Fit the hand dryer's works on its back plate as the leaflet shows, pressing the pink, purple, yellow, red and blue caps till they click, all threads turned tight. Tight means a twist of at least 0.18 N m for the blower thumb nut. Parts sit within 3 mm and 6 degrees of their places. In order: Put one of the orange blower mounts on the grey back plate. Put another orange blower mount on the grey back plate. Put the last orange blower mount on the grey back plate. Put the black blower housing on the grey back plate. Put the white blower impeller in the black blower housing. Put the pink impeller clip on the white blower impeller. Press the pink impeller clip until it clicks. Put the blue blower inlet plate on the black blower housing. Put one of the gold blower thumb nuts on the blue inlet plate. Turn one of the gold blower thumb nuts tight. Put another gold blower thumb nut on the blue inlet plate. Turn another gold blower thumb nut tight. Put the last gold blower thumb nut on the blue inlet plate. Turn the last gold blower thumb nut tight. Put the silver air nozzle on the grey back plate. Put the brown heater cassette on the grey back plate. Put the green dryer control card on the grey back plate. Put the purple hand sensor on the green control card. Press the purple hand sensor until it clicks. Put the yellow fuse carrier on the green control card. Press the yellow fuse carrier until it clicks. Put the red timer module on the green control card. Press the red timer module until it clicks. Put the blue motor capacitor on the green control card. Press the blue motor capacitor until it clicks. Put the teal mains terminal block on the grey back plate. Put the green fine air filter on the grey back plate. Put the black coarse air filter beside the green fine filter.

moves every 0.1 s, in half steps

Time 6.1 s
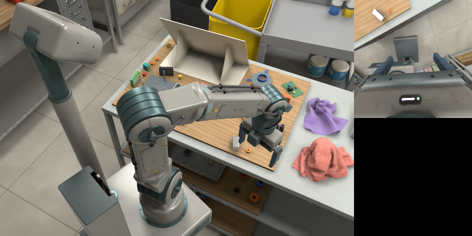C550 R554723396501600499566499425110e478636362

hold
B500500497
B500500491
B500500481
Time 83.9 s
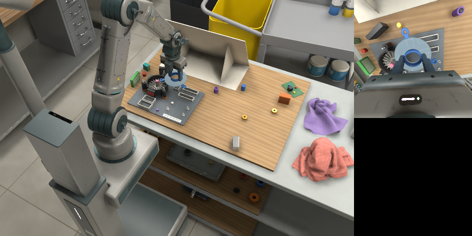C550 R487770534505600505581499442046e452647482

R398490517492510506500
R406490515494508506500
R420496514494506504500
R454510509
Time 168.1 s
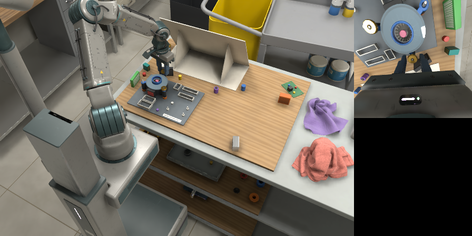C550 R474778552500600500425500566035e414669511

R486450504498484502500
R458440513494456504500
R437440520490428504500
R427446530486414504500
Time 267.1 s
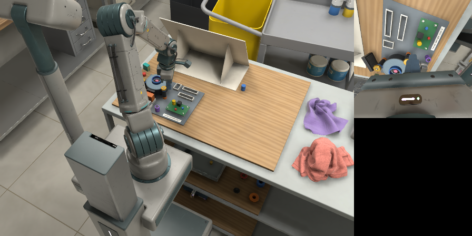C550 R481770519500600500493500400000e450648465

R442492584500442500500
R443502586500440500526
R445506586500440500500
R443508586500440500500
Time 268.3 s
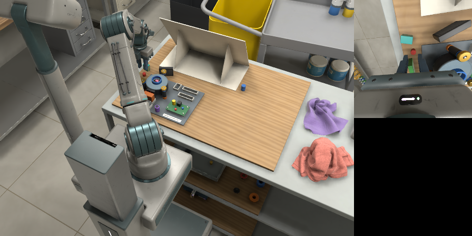C550 R449784565500600499587500451026e443674493

R500526500
hold
hold
hold
hold
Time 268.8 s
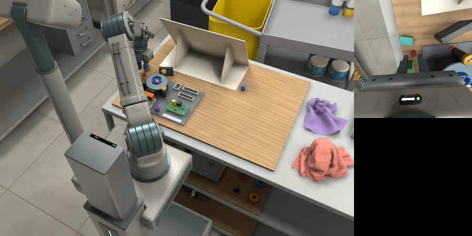C550 R449786565500600500587500450026e443676494

R502518498
R502534498500500498500
R502538500
R500532500
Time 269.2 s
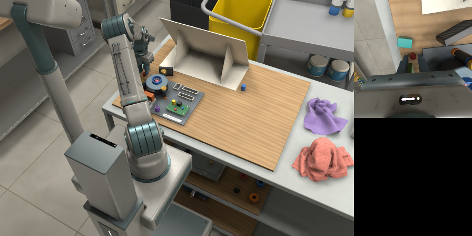C550 R449792565500600500587500450026e443679496

R500520500
hold
hold
R500500498500500500483
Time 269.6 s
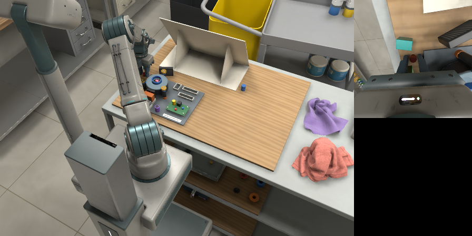C550 R449795565500600500587500450026e443680497

hold
hold
hold
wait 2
R502474498
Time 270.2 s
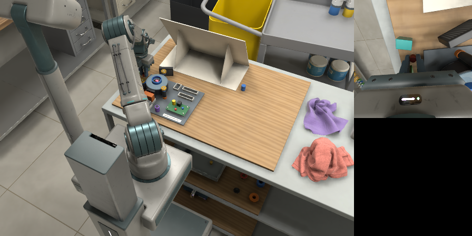C550 R449795565500600500587500450017e443680497

R506448494
R519430479
R533426463
R546432447
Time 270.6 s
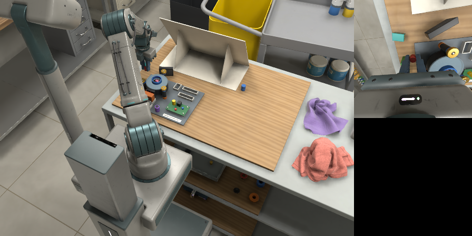C550 R454779559500600501587500451017e445670490

R556444434e522438447
R560454428e524444447
R560458426e528448447
R560468422498500500500e530452447
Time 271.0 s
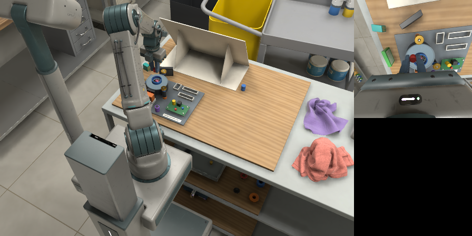C550 R467769544500600501587500451017e451656478

R558480418e529458449
R552498414
R547510411
R545520409500500500500
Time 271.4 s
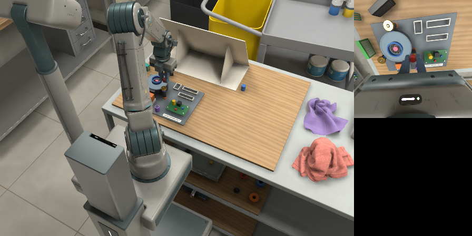C550 R478769525500600500587500451017e457648467

R543526409
R539530411
R538532415
R530540431
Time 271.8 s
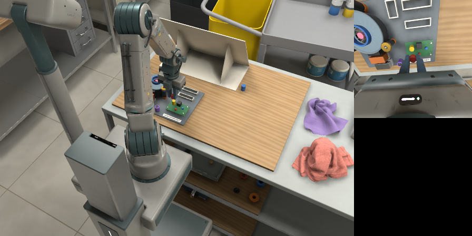C550 R486775508500600500587500451017e464645461

R521546453
R511544478
R504536492
R500520500
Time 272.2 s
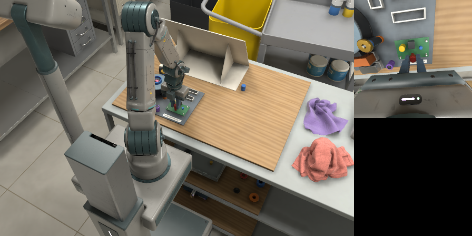C550 R489785501500600500587500451017e468647466

hold
hold
hold
R500506500
R500510500
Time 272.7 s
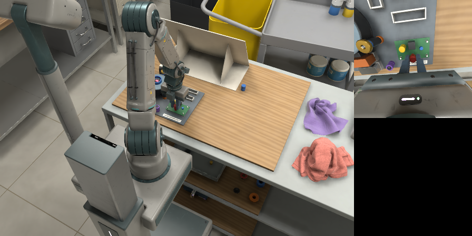C550 R489786501500600500587500451017e468648468

R500514500
R500512500
R500508500
hold
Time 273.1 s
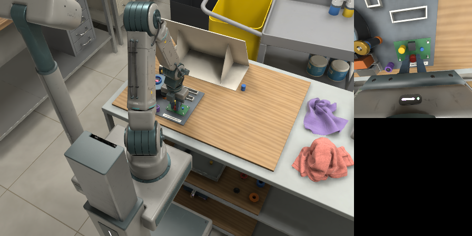C550 R489788501500600500587500451017e469649469

R500504500500500498500
hold
hold
R502504500500500500510
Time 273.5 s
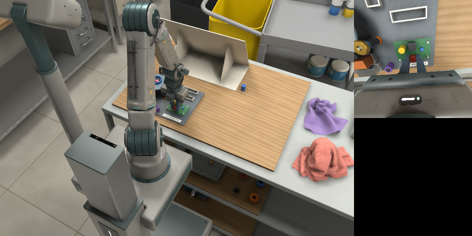C550 R489788501501600500587499451017e468649469

R502504500500500500509
R500504500
hold
R500498500
R500488500
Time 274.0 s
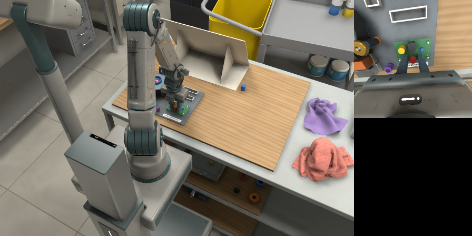C550 R489788501501600500587499451026e468649470

R500478500
R498474500
R498478502
R500488502
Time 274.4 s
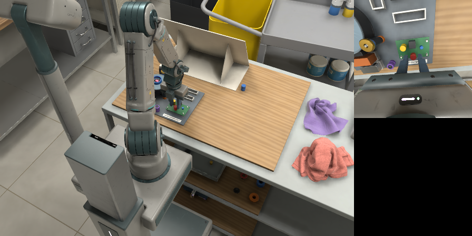C550 R489783502501600500587499451026e467647465

hold
hold
R500500500500500500474
hold
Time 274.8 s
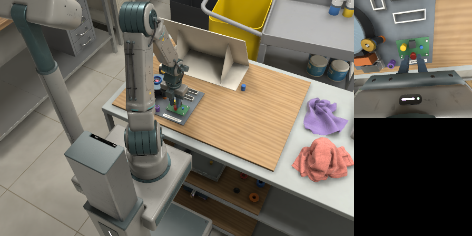C550 R489783502501600500587499451005e466647465

hold
hold
R500504500
R500512500
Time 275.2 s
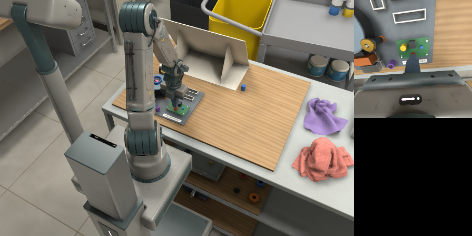C550 R489783502501600500587499451000e467647465

R500518500
R500520500
R502524500
R502528500
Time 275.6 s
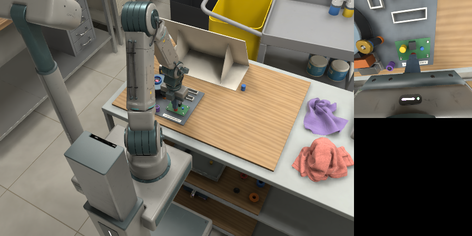C550 R489786502501600500587500451000e468648468

R500526498
hold
hold
R502502500
R506476500
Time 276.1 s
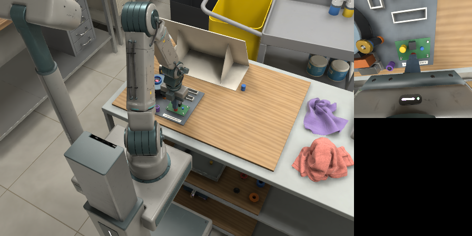C550 R489786502501600501587500451000e468648468

R530452503502492498500
R558444506504482498500
R584466512502476500500
R599492517502472500500
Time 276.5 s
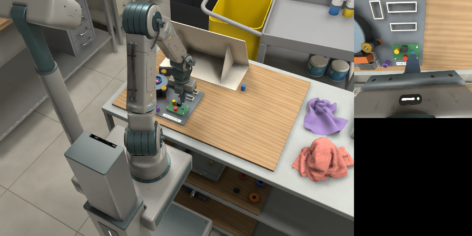C550 R498777503502600502591499459000e472645461

R603504519504472498500e555516520
R601504523506470498537e557520520
R599504529506470498500
R599504533506470498500
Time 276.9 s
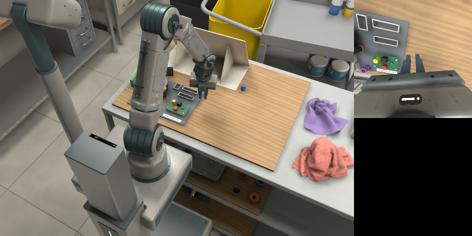C550 R522777509501600506598500482028e485649465

R597504537506470500500
R595504541504470500500
R593504545504470500500
R590504551506470500500
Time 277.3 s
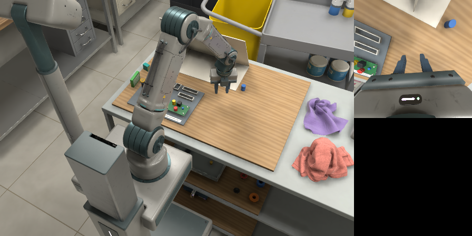C550 R543778518499600509600500506037e499657469

R588504555506472500500
R586504557506472500500
R582506560506470502500
R574506558506474502500
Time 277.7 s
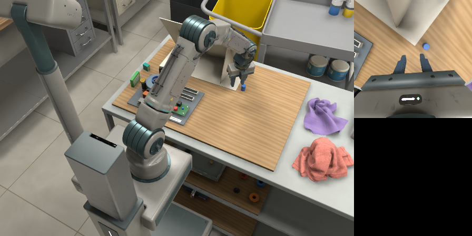C550 R562779530496599513596501528037e513669473

R551514541504482500500
R525522521502490498500
R508516508
hold
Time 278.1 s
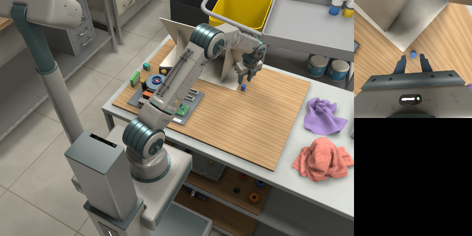C550 R570782536495599514593500536037e519677476

hold
hold
R498514502e498508508
R498526502e502514510
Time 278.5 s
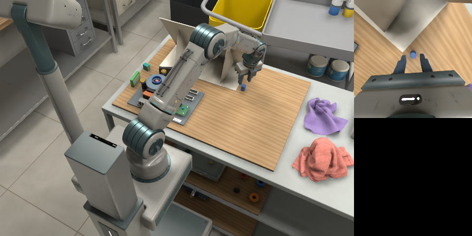C550 R570783536495599514593500536037e519678477

R498532500500500502500e506516508
R500530498
R500528500
R500524500
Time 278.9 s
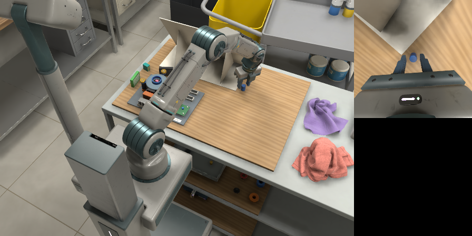C550 R569790536494599514593501536037e521681478

R500514500
hold
hold
R500500500500500500473
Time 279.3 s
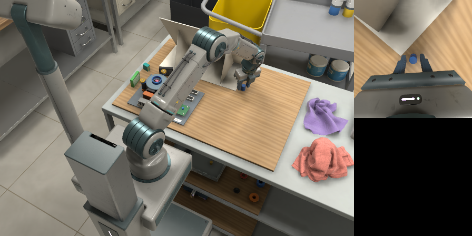C550 R569792536494599514593501536037e521682479

hold
hold
hold
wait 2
R496476498
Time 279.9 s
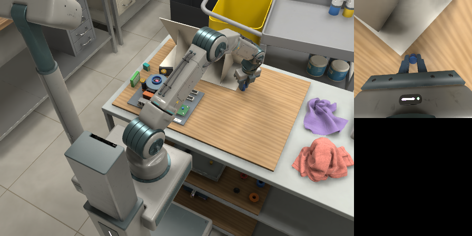C550 R569792536494599514593501536019e521682479

R490454492500498500500
R469446473500490500500
R447456454500482500500
R432470442500480500500
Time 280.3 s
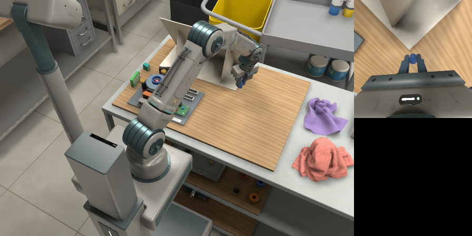C550 R563782531493599514591500542019e516671473

R422484438500478500500
R416490442498476502500
R414490445498476502500
R413490451500476500500
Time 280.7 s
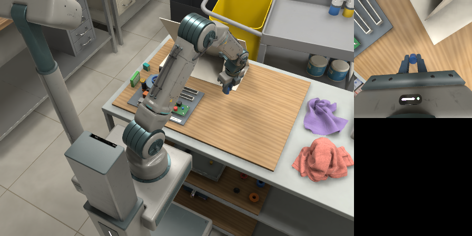C550 R545779518491599512582500558019e509659464

R411490455500474500500
R407490461498474502500
R405490465498476502500
R403488471500476500500
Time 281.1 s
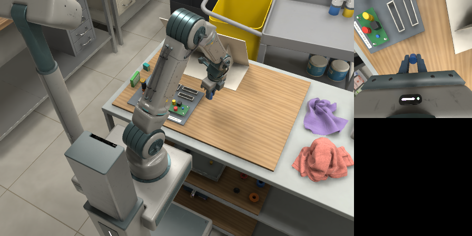C550 R525777509489599510569500572019e501650457

R403488475500476500500
R403490479498476502500
R405496483498478502500
R424512490500482500500
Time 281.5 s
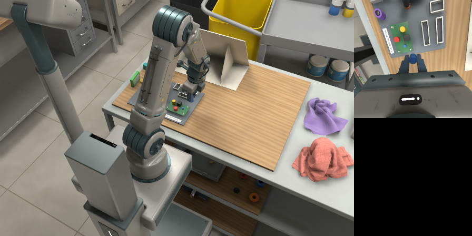C550 R504775504487599508555500583019e491645453

R446528494500488500500
R474536497500494502500e503514528
R494532498e509514526
R500518500e510510516
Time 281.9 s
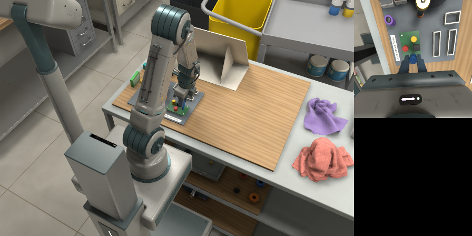C550 R496782503486599507550501586019e491647458

R500506500e504504504
Re500502500
hold
hold
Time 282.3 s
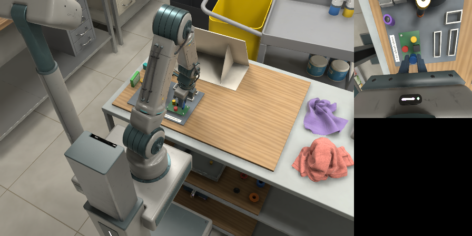C550 R496783503486599507550501586019e492647458

R502504500
R502510498
R502514498
R500512500
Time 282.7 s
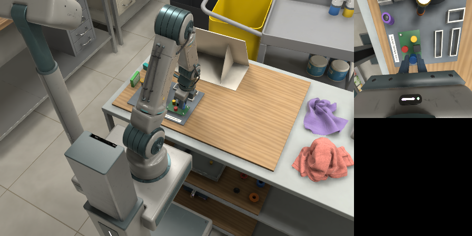C550 R497784503486599507550501586019e493648459

R500508500500500498500
hold
hold
R500504500498500500510
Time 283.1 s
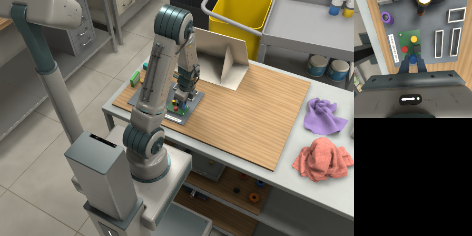C550 R496785503487599507550500586019e493649460

hold
R500502500500500500500
hold
R500496500
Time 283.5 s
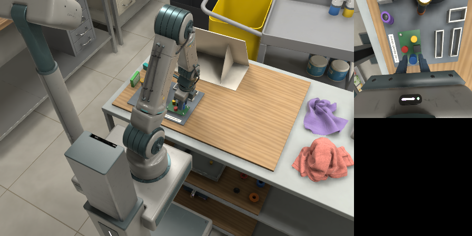C550 R497785503487599507550501586029e493649460

R500486502
R500472502
R494470502
R490478504502500500500
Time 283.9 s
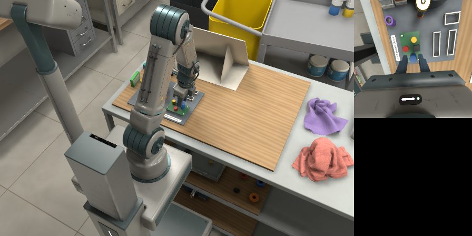C550 R496781503487599507550501586029e490646457

R494488504
hold
R500500500
R500502500500500500471
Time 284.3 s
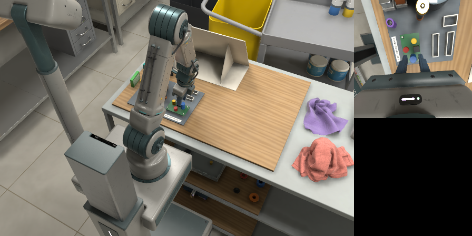C550 R495779504487599508550500586029e489646456

hold
hold
hold
hold
R500508500
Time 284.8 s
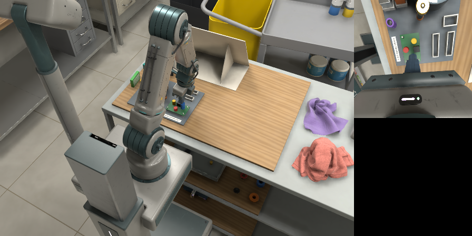C550 R495779504487599508550500586000e489646456

R500516500
R500518500
R500522500
R500526500
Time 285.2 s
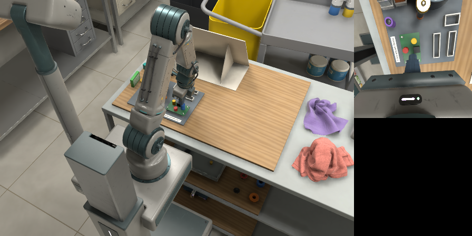C550 R495782504487599508550500586000e490647458

R498526500
R498526500
hold
hold
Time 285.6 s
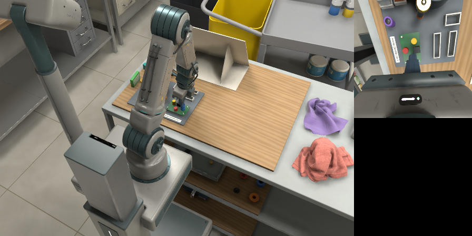C550 R495782504488599508550499586000e490647458

R498500500
R496474506
R483448529500502500500
R467440551498504498500
